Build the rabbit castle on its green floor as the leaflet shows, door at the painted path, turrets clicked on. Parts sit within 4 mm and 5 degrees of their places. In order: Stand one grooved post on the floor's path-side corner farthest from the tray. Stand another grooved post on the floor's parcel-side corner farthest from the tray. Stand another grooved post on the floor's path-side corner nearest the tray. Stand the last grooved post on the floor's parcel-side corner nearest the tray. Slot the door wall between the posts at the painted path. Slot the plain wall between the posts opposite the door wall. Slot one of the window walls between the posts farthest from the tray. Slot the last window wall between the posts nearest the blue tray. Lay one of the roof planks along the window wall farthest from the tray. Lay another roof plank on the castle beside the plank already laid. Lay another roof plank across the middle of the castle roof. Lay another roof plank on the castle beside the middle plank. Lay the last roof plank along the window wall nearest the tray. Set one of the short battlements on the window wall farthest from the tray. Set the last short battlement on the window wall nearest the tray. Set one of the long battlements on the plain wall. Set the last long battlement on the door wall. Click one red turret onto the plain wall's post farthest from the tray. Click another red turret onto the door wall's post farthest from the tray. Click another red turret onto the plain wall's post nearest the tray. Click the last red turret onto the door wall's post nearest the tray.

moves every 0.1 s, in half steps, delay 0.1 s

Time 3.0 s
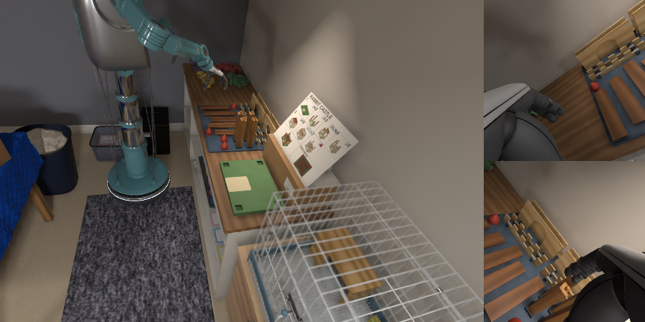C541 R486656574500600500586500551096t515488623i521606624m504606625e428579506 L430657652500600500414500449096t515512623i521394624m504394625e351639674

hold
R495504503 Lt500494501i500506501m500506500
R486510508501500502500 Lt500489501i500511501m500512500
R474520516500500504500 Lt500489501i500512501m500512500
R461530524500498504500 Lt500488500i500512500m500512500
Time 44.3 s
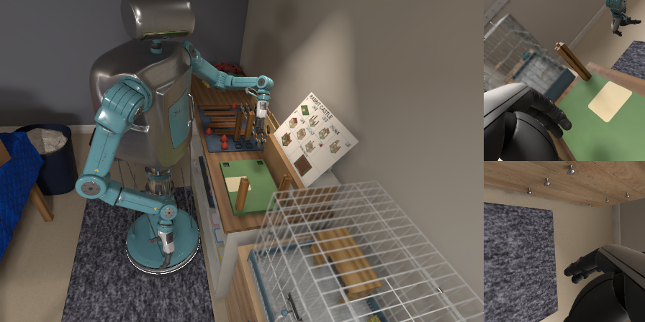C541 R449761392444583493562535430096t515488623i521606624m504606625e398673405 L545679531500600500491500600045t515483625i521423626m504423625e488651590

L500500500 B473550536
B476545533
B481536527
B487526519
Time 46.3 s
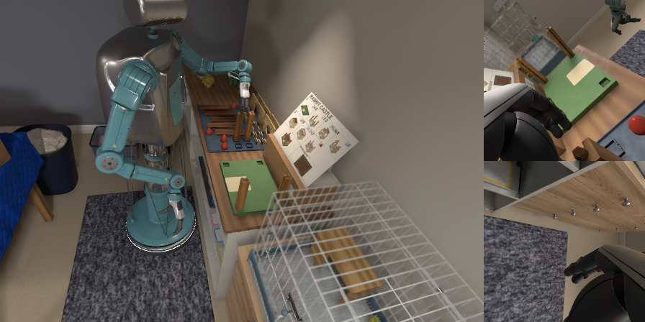C541 R451761427446583484571535439096t515488623i521606624m504606625e399673433 L526683579500600500476500597045t515483625i521423626m504423625e461652629

hold
hold
L500508500500498500500
L499518498
L499528498500498500500
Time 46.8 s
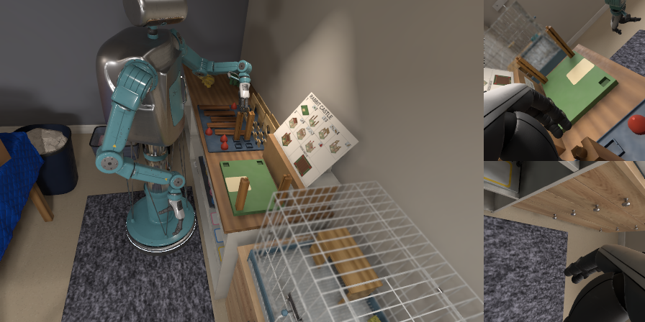C541 R451761427446583484571535439096t515488623i521606624m504606625e399673433 L527683579500600500476500597045t515483625i521423626m504423625e461653629

L499536498
L500542500
L501542502
L500532500
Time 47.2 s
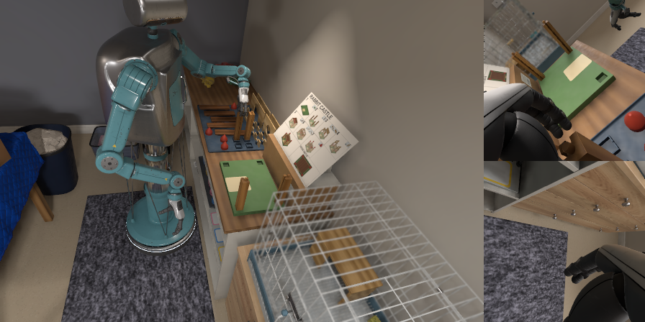C541 R451761427446583484571535439096t515488623i521606624m504606625e399673433 L526691579500600500475500597045t515483625i521423626m504423625e459655628

L500522500
L500510500
L500504500
hold
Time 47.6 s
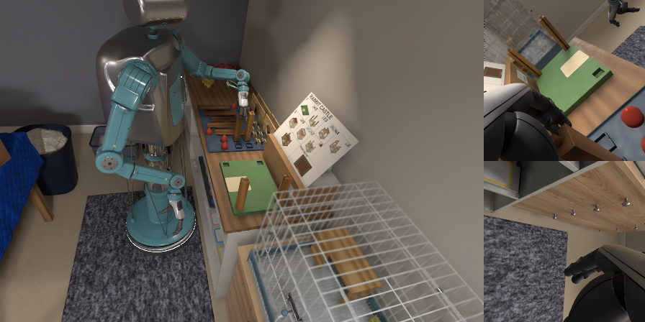C541 R451761427446583484571535439096t515488623i521606624m504606625e399673433 L526696579500600500475500597045t515483625i521423626m504423625e458656627

hold
Lt500496500i501503500m500503500
Lt500491500i501509500m500509500
Lt500487500i500513500m500512500
Lt500488500i500512500m500512500
Lt501492498i499505499m501502499
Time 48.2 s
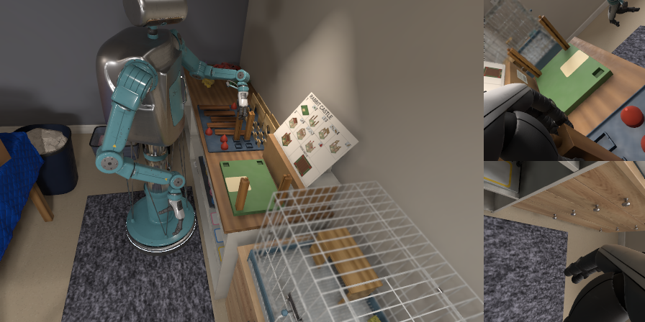C541 R451761427446583484571535439096t515488623i521606624m504606625e399673433 L526696579500600500475500597030t515476625i521431626m504431626e458656627

Lt502479493i499511496m501504497
Lt504467486i499518492m501508495
Lt504467487i499521492m500511496
Lt503467487i499524492m500513496
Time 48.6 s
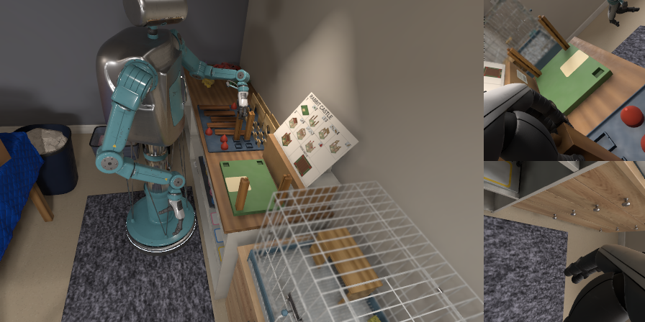C541 R452761427446583484571535439096t515488623i521606624m504606625e399673433 L526696579500600500475500597026t515473624i521432625m504431625e458656627

hold
Li500524492
hold
hold
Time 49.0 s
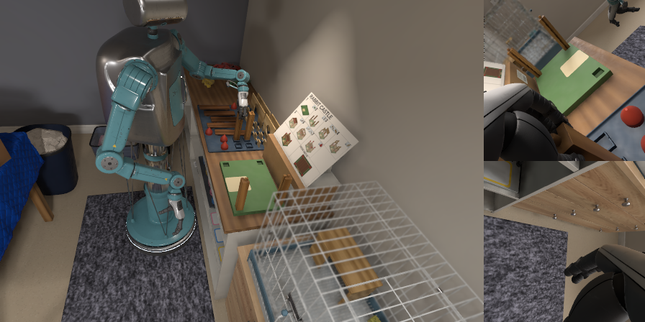C541 R452761427446583484571535439096t515488623i521606624m504606625e399673433 L526696579500600500475500597026t515473624i520433626m504432625e458656627

L500488500
L500476500
L500458500
L500442496
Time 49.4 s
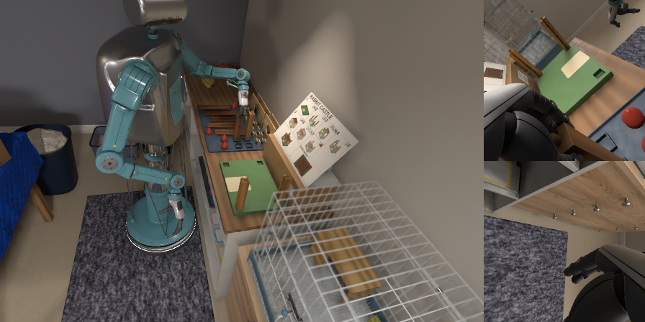C541 R452761427446583484571535439096t515488623i521606624m504606625e399673433 L526694579500600500475500597026t515473624i522433626m504432625e458656628

L497436483
L493440466
L489456444
L484472425
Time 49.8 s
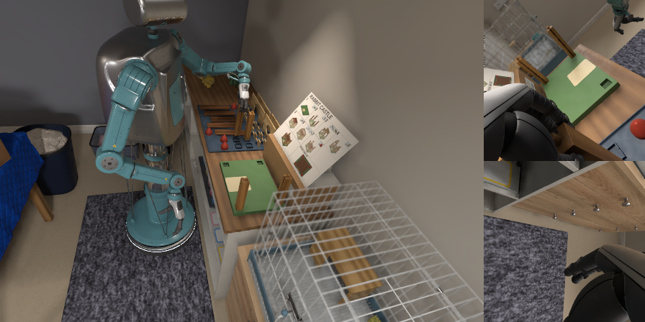C541 R451761427446583484571535439096t515488623i521606624m504606625e399673433 L526681575500600500475500597026t515473624i522433626m504432625e462653628

L482488410
L481500404
L481508401497500499500
L480512399
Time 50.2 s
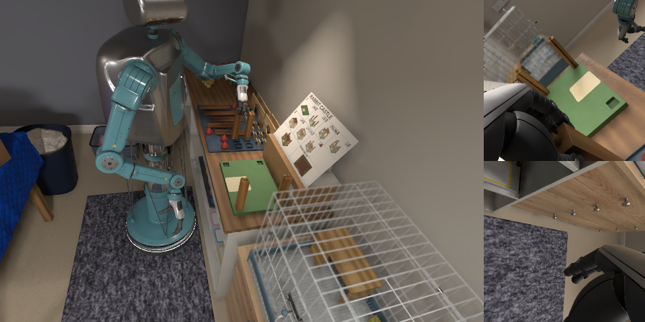C541 R452761427446583484571535439096t515488623i521606624m504606625e399673433 L522678557500600501475499597026t515473624i522433626m504432625e467656621

L480514399
L481518401e515528432
L480522402
L479524405
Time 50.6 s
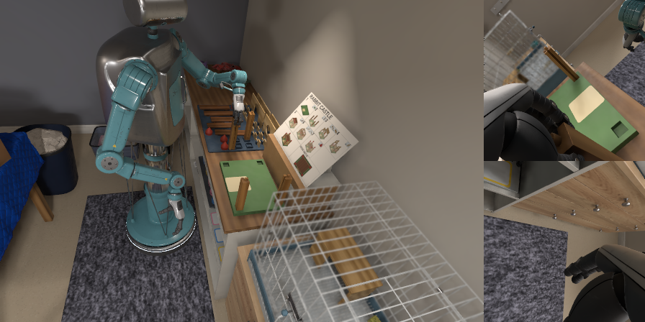C541 R452761427446583484571535439096t515488623i521606624m504606625e399673433 L518681535500600500475500597026t515473624i522433626m504432625e471661608

L482522414
L485522427
L489518448
L493512466
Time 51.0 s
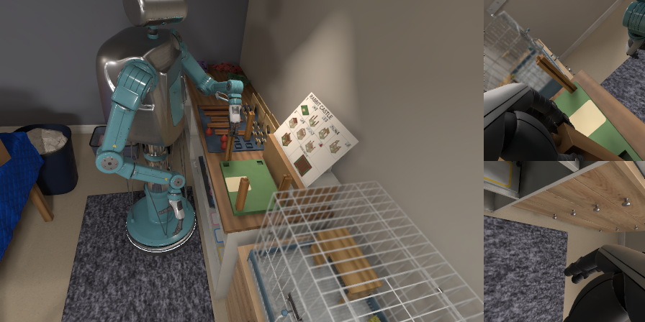C541 R452761427446583484571535439096t515488623i521606624m504606625e399673433 L514687516500600500475500597026t515473624i522433626m504432625e473665594

L497506483
hold
hold
hold
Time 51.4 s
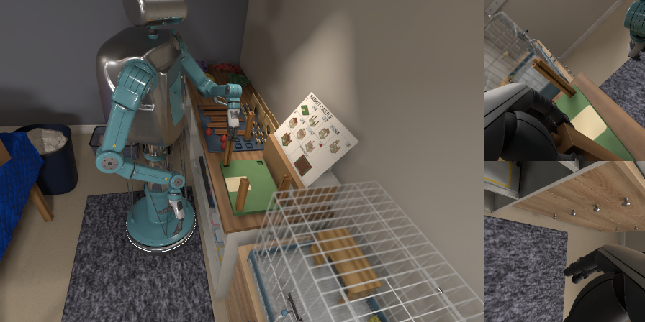C541 R452761427446583484571535439096t515488623i521606624m504606625e399673433 L513688512500600500475500597026t515473624i522433626m504432625e473666591

L498500501t505467486
L498502501
L499504503499500498500
L499506503499498498500
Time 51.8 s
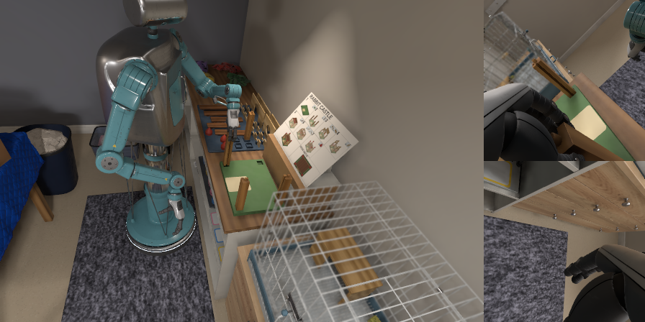C541 R451761427446583484571535439096t515488623i521606624m504606625e399673433 L513689512500600499475501597026t515473624i522433626m504432625e472666591

L498506501
L498508501
L500508500
L500510500
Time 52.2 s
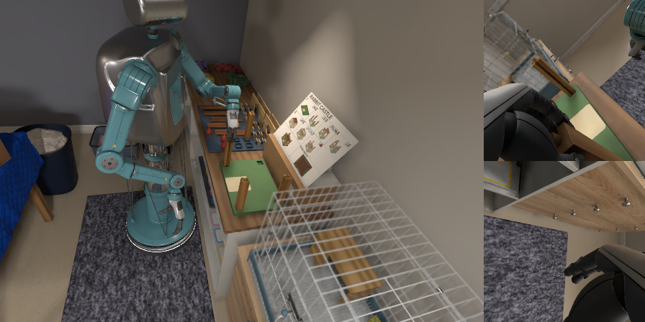C541 R451761427446583484571535439096t515488623i521606624m504606625e399673433 L512690512501600499474501596026t516473624i522433626m504432625e471667592

L500510500
L500510500
L500510500
L500510500
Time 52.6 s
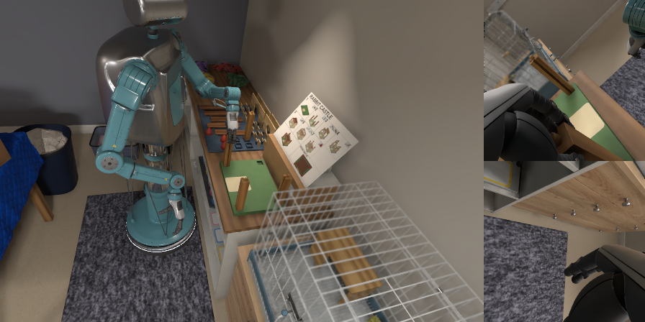C541 R451761427446583484571535439096t515488623i521606624m504606625e399673433 L513693512501600499474501596026t516473624i522433626m504432625e470667592

L498508501
L498508501
L500506500
hold
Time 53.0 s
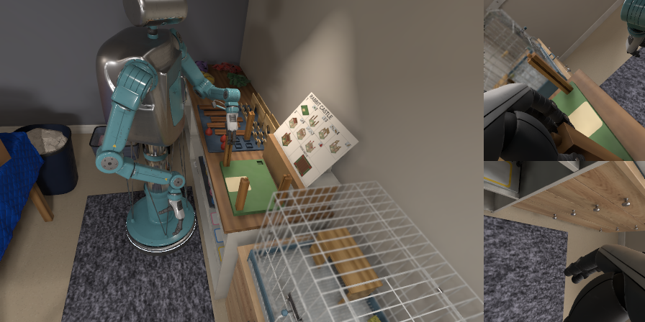C541 R451761427446583484571535439096t515488623i521606624m504606625e399673433 L512695512501600499474501596026t516473624i522433626m504432625e470668593

hold
L500502500t503474491i498518494m500510496
Lt501491498i499506499m500503499
Lt500501500i500499500m500499500
Lt500501500i501499500
Lt500501500i501498500m500498500
Lt500502500i500498500m500498500
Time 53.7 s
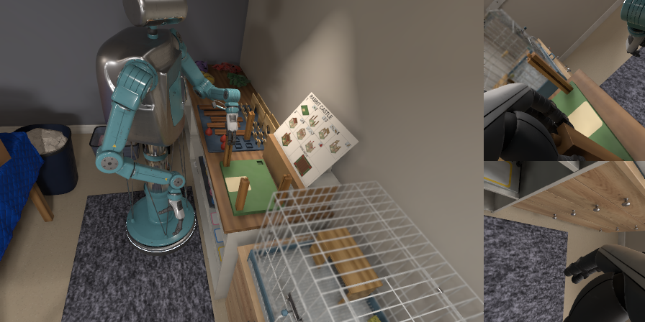C541 R451761427446583484571535439096t515488623i521606624m504606625e399673433 L513695512501600499474501597030t515475624i522431626m504431626e470668592

Lt500506500i500495500m500494500
Lt500509500i500492500m500492500
Lt500506500i500495500m500495500
hold
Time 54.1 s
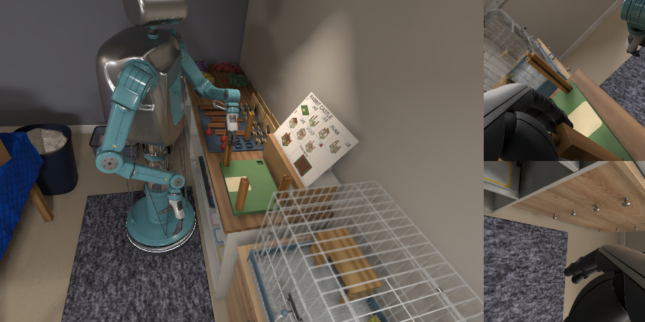C541 R451761427446583484571535439096t515488623i521606624m504606625e399673433 L512695512501600499474501596043t515482624i522425626m504424626e469668593

L500498500
L500488500i499500500
L500476500
L500456500
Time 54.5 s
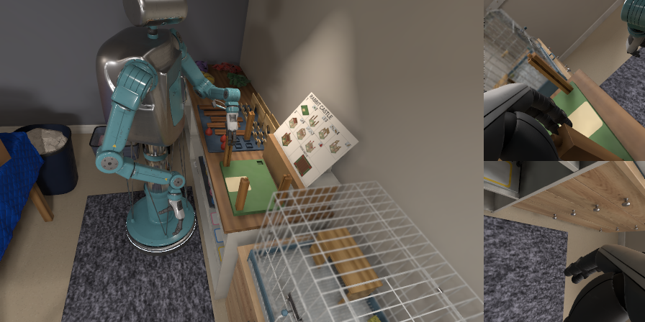C541 R451761427446583484571535439096t515488623i521606624m504606625e399673433 L512693512501600499474501596045t515483624i521424626m504423626e470668593

L500440500
L503430505500498500500
L506430513500492500500
L512444528500482500500
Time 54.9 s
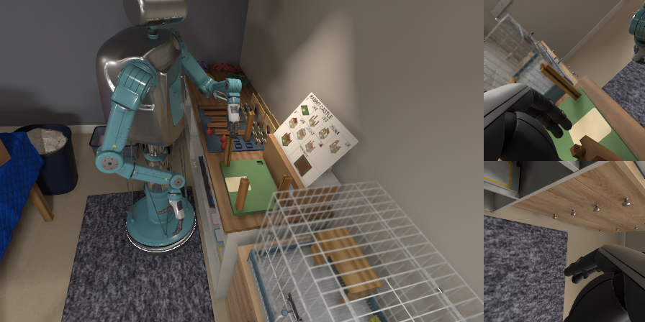C541 R451761427446583484571535439096t515488623i521606624m504606625e399673433 L513680513501600499473501596045t515483624i521423626m504423626e474665592

L520464544500472500500
L527486563501460502500
L533500576501452502500e475510536
L537508583500448500500
